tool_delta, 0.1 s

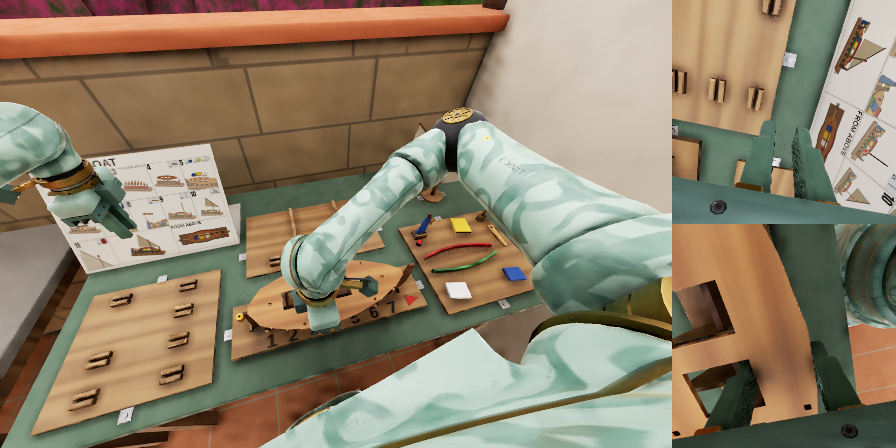R -28 477 165, 0 100 0, 23 0 -97, 44. L -451 368 310, 0 100 0, -25 0 97, 16. Base. Head -24 49. Camera 568, 0 75 66, 100 0 0

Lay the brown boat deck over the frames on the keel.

R501500502500500500490 L500500500 B500500500
